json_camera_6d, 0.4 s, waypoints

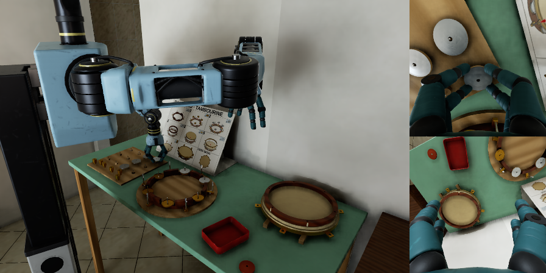R 135 -60 896, 0 93 38, -46 -34 82, 112, tips 19 -66 131, 19 66 131, -19 66 131, -19 -66 131. L -242 110 1362, 0 92 38, 95 -12 29, 20, tips 19 17 129, 19 -19 130, -19 -17 129, -19 22 131. Base. Camera 651, 0 -92 -38
{"right": {"position": [0.135, -0.060, 0.896], "rotation": [-0.886, 0.176, -0.428, -0.463, -0.336, 0.820], "gripper": 0.112, "thumb": [0.019, -0.066, 0.131], "index": [0.019, 0.066, 0.131], "middle": [-0.019, 0.066, 0.131], "ring": [-0.019, -0.066, 0.131]}, "left": {"position": [-0.242, 0.110, 1.362], "rotation": [-0.309, -0.362, 0.880, 0.951, -0.119, 0.285], "gripper": 0.020, "thumb": [0.019, 0.017, 0.129], "index": [0.019, -0.019, 0.130], "middle": [-0.019, -0.017, 0.129], "ring": [-0.019, 0.022, 0.131]}, "base": [0.000, 0.000, 0.000]}

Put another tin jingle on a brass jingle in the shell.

{"right": {"position": [0.135, -0.060, 0.896], "rotation": [-0.886, 0.177, -0.428, -0.463, -0.337, 0.820], "gripper": 0.112, "thumb": [0.019, -0.066, 0.131], "index": [0.019, 0.066, 0.131], "middle": [-0.019, 0.066, 0.131], "ring": [-0.019, -0.066, 0.131]}, "left": {"position": [-0.241, 0.060, 1.303], "rotation": [-0.309, -0.365, 0.878, 0.951, -0.122, 0.284], "gripper": 0.005, "thumb": [0.019, 0.013, 0.128], "index": [0.019, -0.005, 0.125], "middle": [-0.019, -0.010, 0.126], "ring": [-0.019, 0.007, 0.126]}, "base": [0.000, 0.000, 0.000]}
